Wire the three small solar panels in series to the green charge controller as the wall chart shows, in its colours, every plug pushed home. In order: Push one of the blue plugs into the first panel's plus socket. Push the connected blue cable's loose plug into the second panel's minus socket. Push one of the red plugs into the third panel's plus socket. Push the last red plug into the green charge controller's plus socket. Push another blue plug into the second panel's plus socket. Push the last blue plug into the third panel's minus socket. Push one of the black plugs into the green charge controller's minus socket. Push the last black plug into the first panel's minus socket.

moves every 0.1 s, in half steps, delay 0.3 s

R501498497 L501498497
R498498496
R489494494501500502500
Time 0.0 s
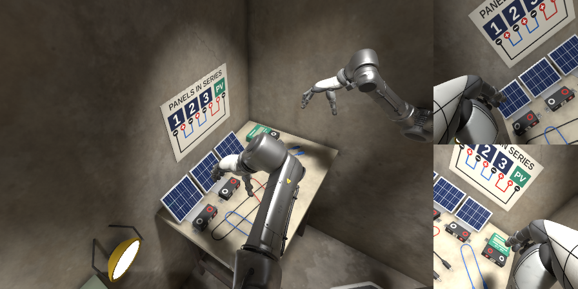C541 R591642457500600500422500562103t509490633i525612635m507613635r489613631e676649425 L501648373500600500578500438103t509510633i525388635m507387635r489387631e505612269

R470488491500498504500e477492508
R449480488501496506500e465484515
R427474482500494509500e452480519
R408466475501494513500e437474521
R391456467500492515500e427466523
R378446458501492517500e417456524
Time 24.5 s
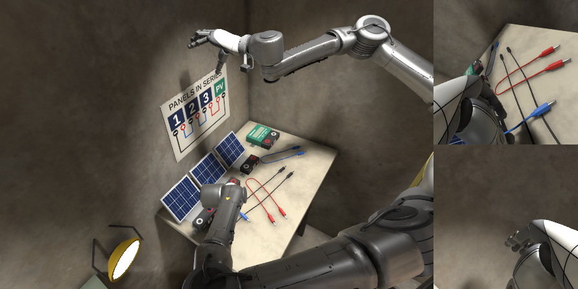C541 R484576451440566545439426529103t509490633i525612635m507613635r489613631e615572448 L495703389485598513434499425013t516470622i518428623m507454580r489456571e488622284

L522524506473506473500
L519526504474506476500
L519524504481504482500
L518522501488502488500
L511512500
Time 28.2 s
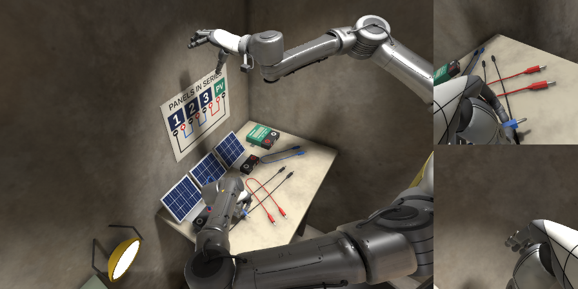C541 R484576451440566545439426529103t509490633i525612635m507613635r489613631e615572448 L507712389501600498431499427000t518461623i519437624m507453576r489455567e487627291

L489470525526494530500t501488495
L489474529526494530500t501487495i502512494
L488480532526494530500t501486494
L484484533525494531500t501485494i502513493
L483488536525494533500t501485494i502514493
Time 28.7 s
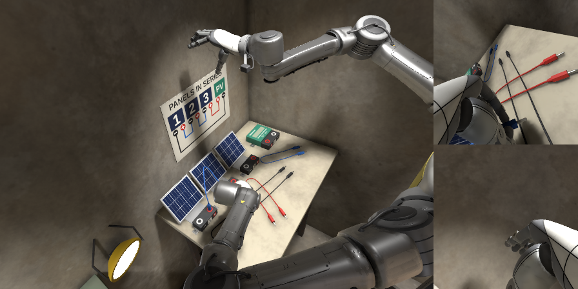C541 R484576451440566545439426529103t509490633i525612635m507613635r489613631e615572448 L504703394477596518435499424000t518460623i519438624m507453572r489455564e489627284

L483492536525494533500t502484493i503515492
L480496535524494533500t502483493m500499499
L479500536524492533500t502482492i503516491r500499499
L479506538524492533500t502482492i503517491
L479510536524494533500t502481491i504517490m500500499
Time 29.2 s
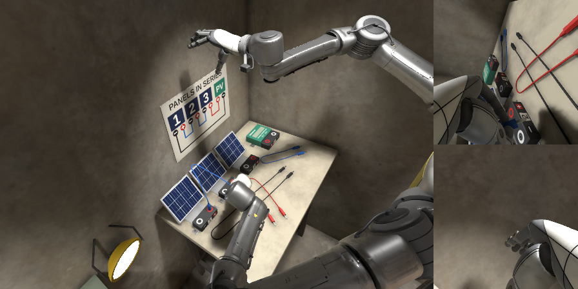C541 R484577451440566545439426529103t509490633i525612635m507613635r489613631e615572448 L498699405450578538440500420000t518460623i519438624m507453572r489455564e494647282

L478516534522494534500t502481491i502518490r500500499
L479522531522492534500t503480490i500518489m500500499
L484528523517494528500t503479490i504519489m500500499
L490530513511496519500t503478489m500500499r500500499
L496520506505498511500t503477489i504520488m500500499
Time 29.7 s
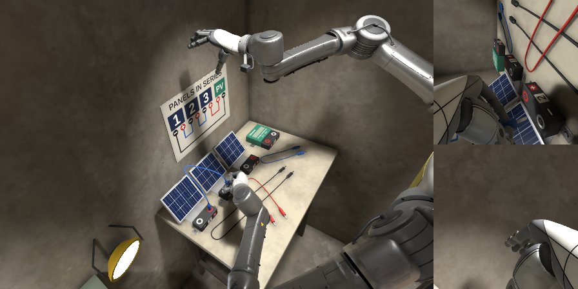C541 R484577451440566545439426529103t509490633i525612635m507613635r489613631e615572448 L492699414431554547444500417000t518460623i519438624m507452571r489454563e502666284

L501508502502498505500t503478489m500500499r500499499
Lt502483492i502515492m500499498r500499499
Lt501488495i501510495r500499498
Lt502488495
Lt502488495
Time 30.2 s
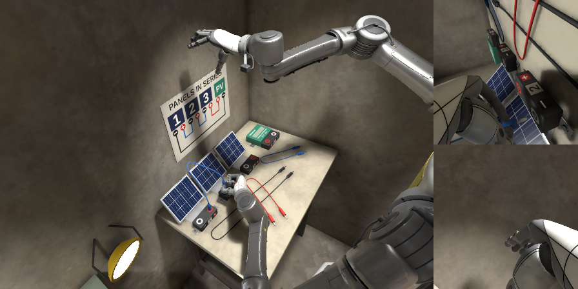C541 R484576451440566545439426529103t509490633i525612635m507613635r489613631e615572448 L489704417422539549446500416000t518460623i520438624m507452569r489454561e513681286

Lt502488495
hold
hold
hold
hold
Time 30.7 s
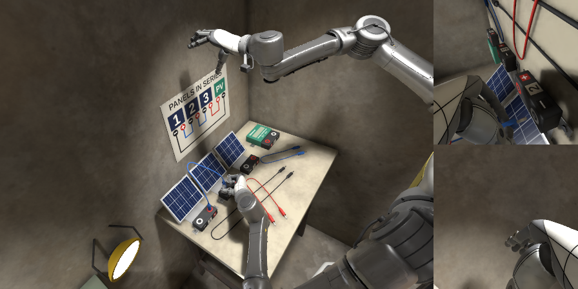C541 R484577451440566545439426529103t509490633i525612635m507613635r489613631e615572448 L489704417422539549447500415000t518460623i519438624m507451568r489453559e513681286

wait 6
L502508499
L500518500501500502500
L500516500
L503510501
L504508500
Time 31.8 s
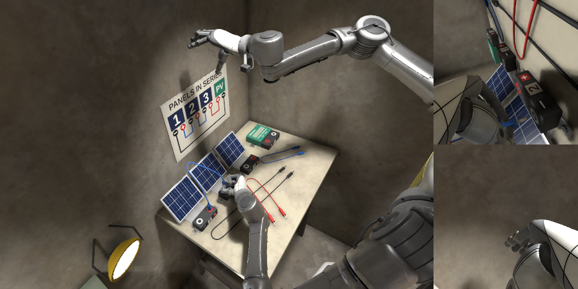C541 R484576451440566545439426529103t509490633i525612635m507613635r489613631e615572448 L489705417422539549447500415000t518460623i519438624m507451568r489453559e513682286

L504508498
L505508498
L505508498
Lt502486494i502511495r500500501
Lt502484493i503514493
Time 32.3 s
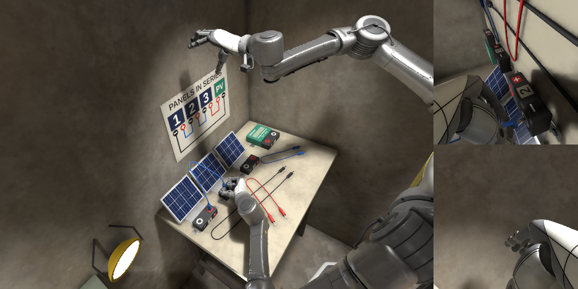C541 R484576451440566545439426529103t509490633i525612635m507613635r489613631e615572448 L488709417422538549447500415000t518460623i519438624m507451568r489453559e516685286

Lt502482491i503516491
Lt503480490i504518490
L504502498t503477488i504520488
Lt504471484i506525483
L504504498499500498500t505463477i508532475
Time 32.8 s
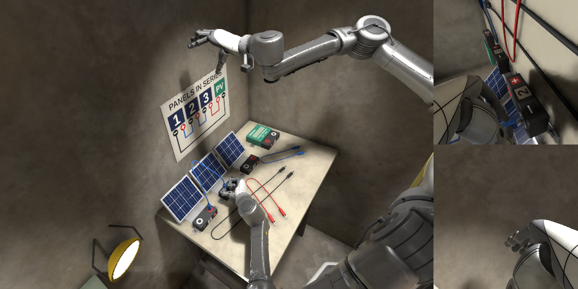C541 R484576451440566545439426529103t509490633i525612635m507613635r489613631e615572448 L489709417422538549447500415000t518460623i519438624m507451568r489453560e517685286

L504508498t505463476i508533474
L504514498t505462476
L504518500t505463477i508534474
L506518499t505463477
L505524498t505463476
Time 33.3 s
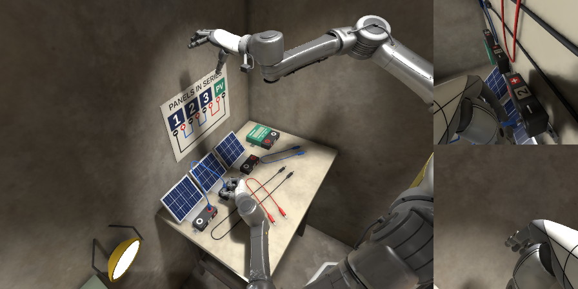C541 R484577451440566545439426529103t509490633i525612635m507613635r489613631e615572448 L489711417422539549447500415000t518459623i519437624m507451568r489453560e517686286

L504528498t505463477i508534473
L504524500t505464477
Lt505463476
Lt505463476
L504518498t505463476
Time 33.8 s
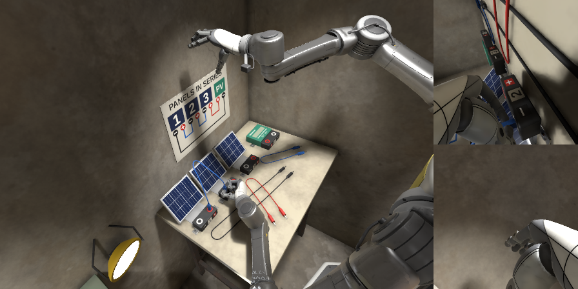C541 R484576451440566545439426529103t509490633i525612635m507613635r489613631e615572448 L489713417422538550447500415000t518459623i519437624m507451568r489453560e519688286

L504516498t505463476
Lt505463476
Lt505463476
Lt505463476
Lt505463476
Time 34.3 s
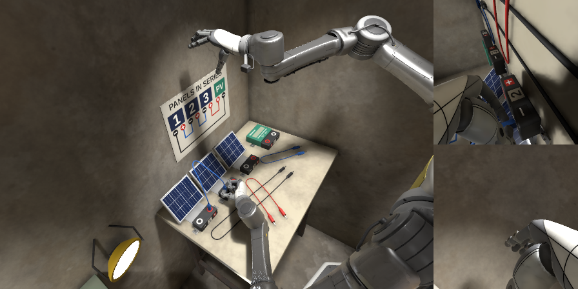C541 R484577451440566545439426529103t509490633i525612635m507613635r489613631e615572448 L488713417422538550447501415000t518459623i519437624m507451568r489453560e519688286

L506512499t503474487i505525485
L506504499t500494498i501507498
L505498498t500501500i500499500
L504498498
L507494497499500498500i500498499
L523484488496502495500t500501500
L535476480493506490500t499503499i499496500
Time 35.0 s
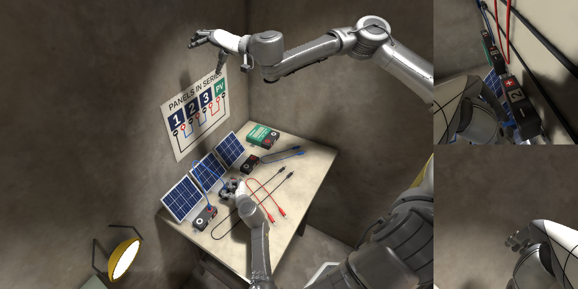C541 R483577451440566545439426529103t509490633i525612635m507613635r489613631e615572448 L489713417422539549447500415000t518460623i519437624m507451568r489453560e519687286

L533472481487510482500t499508499i499493500m500501505r500502504
L526470484482512473500t499509499i499492500m500502508r500503507
L520470487478514470500t499506500i499496500m500502508r500503507
L519468489478514470500i500499500m500500506r500501506
L517464490476514471500m499500504r500500504
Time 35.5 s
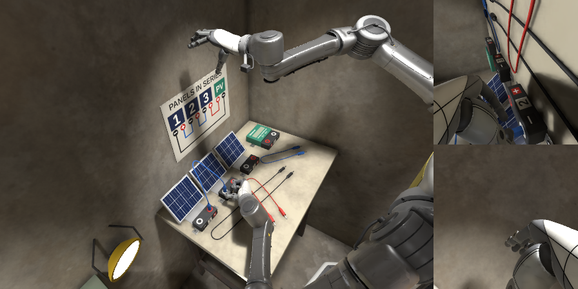C541 R484576451440566545439426529103t509490633i525612635m507613635r489613631e615572448 L494709414427547550443500418007t517465622i518432624m507451569r489454561e512679283

L516462493476514471500m499500503
L516462493474516472500m500500502
L516464493474514472500
L518466492473514473500
L523472492473514473500
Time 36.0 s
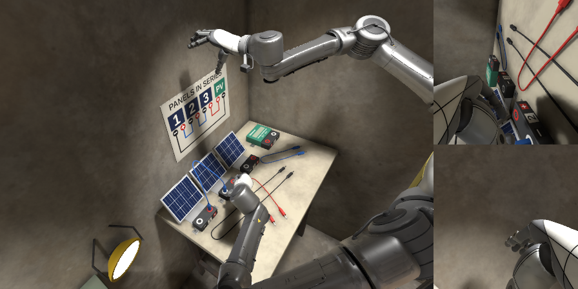C541 R484576451440566545439426529103t509490633i525612635m507613635r489613631e615572448 L500702411451575545433500426014t516471622i518428624m506453579r489456571e491642288

L526480490473514473500
L531488491472514475500
L531494491470514476500
L534498492470514476500
L534502494470514476500
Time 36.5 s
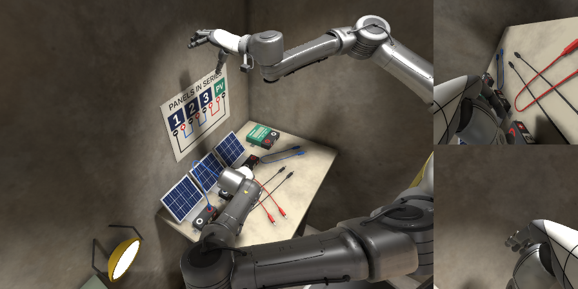C541 R484576451440566545439426529103t509490633i525612635m507613635r489613631e615572448 L506696408473591531425500434014t516471622i518428624m507453580r489456571e486619296

L534506494471514478500e500506559
L532506494469514479500
L532508494470514481500
L532510494470514481500
L532512494468514481500
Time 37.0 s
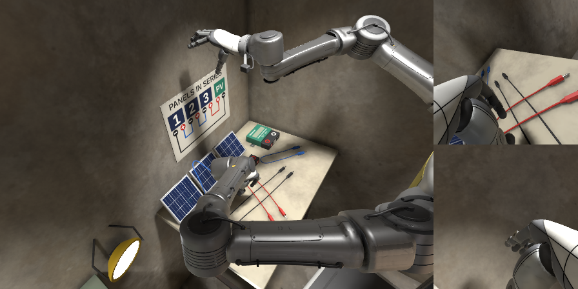C541 R483577451440566545439426529103t509490633i525612635m507613635r489613631e615572448 L515698404496600505416500445014t516471622i518428624m507453580r489456571e486613311

L530512493466514482500
L532514493467514484500
L530516493468514486500
L530516493471512489500
L529516492479510492500e516520550
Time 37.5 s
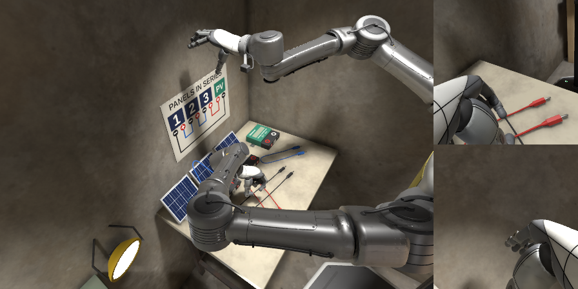C541 R484576451440566545439426529103t509490633i525612635m507613635r489613631e615572448 L522701401511597479411500455014t516471622i518428624m507453580r489456571e487618323

L525514491487506495500
L515506495
hold
hold
hold
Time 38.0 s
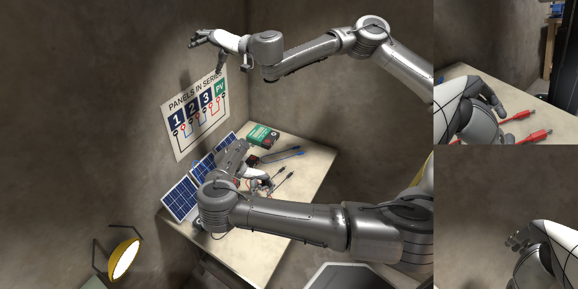C541 R484576451440566545439426529103t509490633i525612635m507613635r489613631e615572448 L529705398517589457407500464014t516471622i518428624m507453580r489456571e491623336

L507524490
L512548477
L518562457
L521560445500500500500e497528473
L524548446e497522473
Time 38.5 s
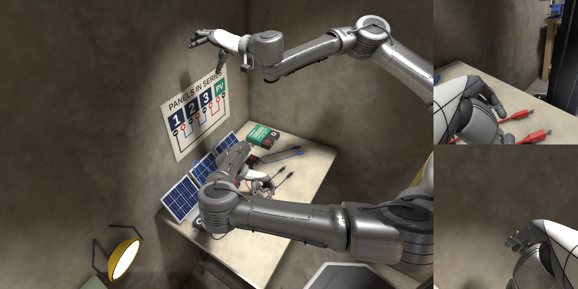C541 R484576451440566545439426529103t509490633i525612635m507613635r489613631e615572448 L531709396517588456407500464014t516471622i518428624m507453580r489456571e491625336

L520536456e498518481
L513528475
L507524490
L504514498
hold
